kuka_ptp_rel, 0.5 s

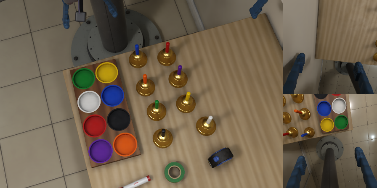R joints 105 37 -82 119 -113 122 -132, 400 -115 261, 0 0 -100, -11 -99 0, 124. L joints 86 -21 63 87 31 153 45, 552 398 242, 0 0 -100, -10 -99 0, 124. Camera 976 -143 1199, -31 8 -95, 35 94 -3

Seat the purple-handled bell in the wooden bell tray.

R: PTP_REL {A1 -1.27, A2 -4.38, A3 -1.28, A4 -4.04, A5 -1.76, A6 -1.93, A7 -0.11}
R: GRIP(84.0)
L: PTP_REL {A1 0.78, A2 1.63, A3 -0.45, A4 -7.81, A5 3.05, A6 -0.09, A7 6.25}
